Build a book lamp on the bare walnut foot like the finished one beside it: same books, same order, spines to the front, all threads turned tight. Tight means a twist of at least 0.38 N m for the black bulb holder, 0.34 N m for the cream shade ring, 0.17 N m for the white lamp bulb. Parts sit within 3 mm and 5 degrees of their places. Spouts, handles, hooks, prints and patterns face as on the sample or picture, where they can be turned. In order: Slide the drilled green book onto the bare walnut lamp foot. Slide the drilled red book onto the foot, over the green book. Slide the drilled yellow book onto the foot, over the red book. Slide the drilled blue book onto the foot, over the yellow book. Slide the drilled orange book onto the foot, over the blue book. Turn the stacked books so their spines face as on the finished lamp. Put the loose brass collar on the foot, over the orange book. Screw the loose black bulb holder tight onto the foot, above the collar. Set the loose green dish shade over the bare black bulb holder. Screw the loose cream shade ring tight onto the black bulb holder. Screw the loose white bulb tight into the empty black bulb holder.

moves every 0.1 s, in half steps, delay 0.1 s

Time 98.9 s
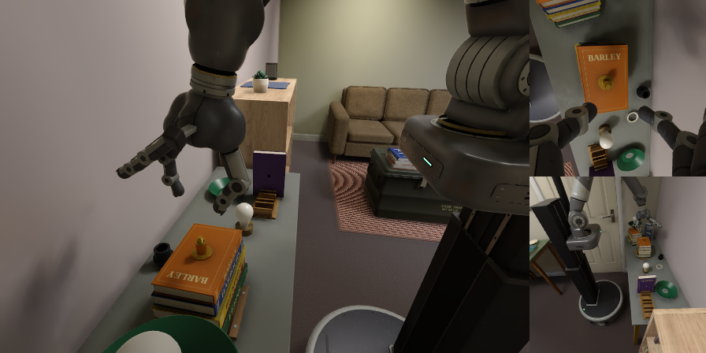C528 R474557341479597507405478521058t500458676i530623659m500540678r470625657e558422357

R472510520517428492500
R465524526514428491500
R457534530510428490500
R450546533508428490500
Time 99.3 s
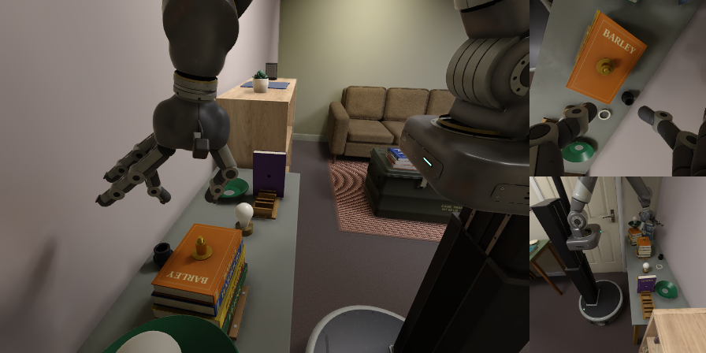C528 R467561346482598507408485464058t500458676i530623659m500540678r470625657e551425362

R447556538508428490500
R445562541506430490500
R444568545504430491500
R443574547505432493500
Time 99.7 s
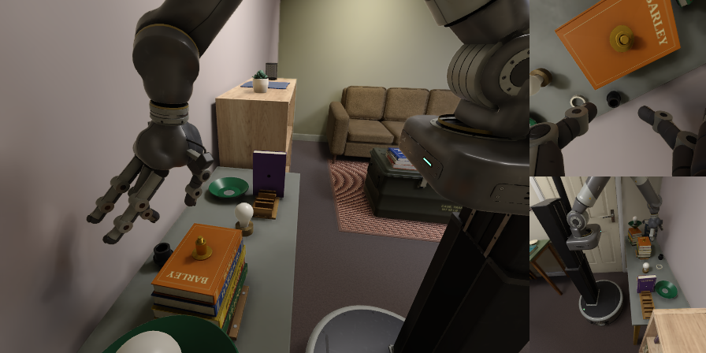C528 R455573354487599504440495420058t500458676i530623659m500540678r470625657e536437373

R441580550503434493500
R446584544503442495500
R454584541502452498500
R465572528500464498500
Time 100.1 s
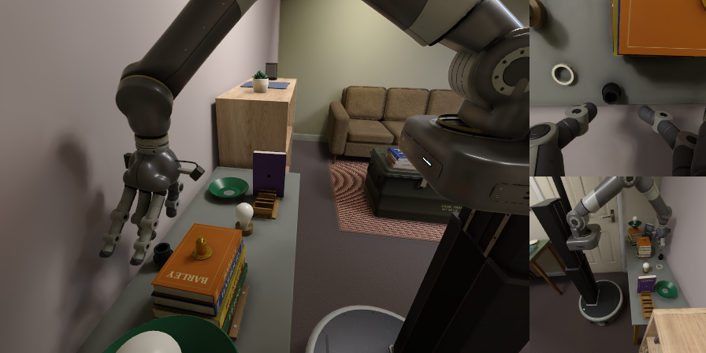C528 R443592365492600501483500402058t500458676i530623659m500540678r470625657e522456385

R478560519500476500500
R490540508500488502500
R498522502500496502500
hold
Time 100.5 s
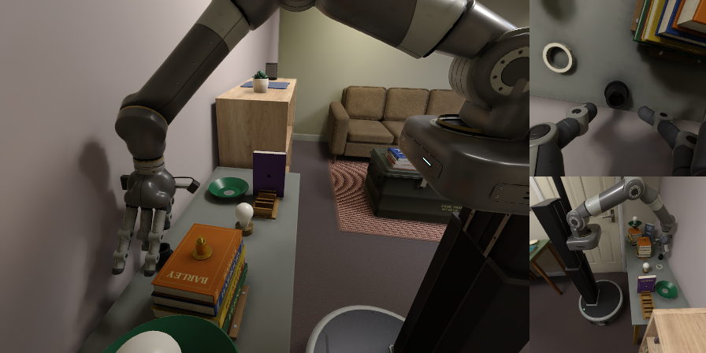C528 R439603368493600500498499400058t500458676i530623659m500540678r470625657e516470389

R500502500
hold
hold
R500504500
R500510500502500500500
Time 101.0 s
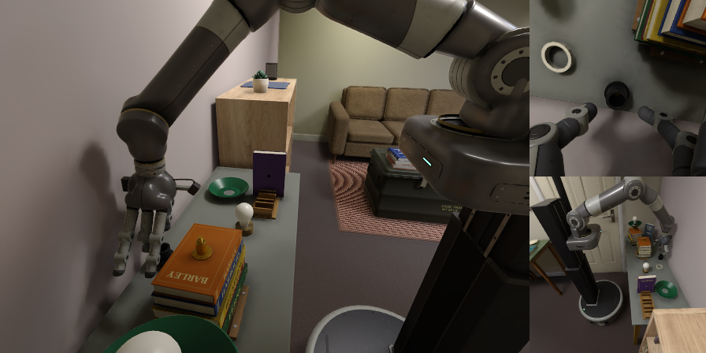C528 R439604368493600500499500400058t500458676i530623659m500540678r470625657e516471389

R500520502
R500528502t500501500i500502498
R500532502t500505499i500501499m500494499r500499501
R500532500t500502500i500502498m500498500r500500499
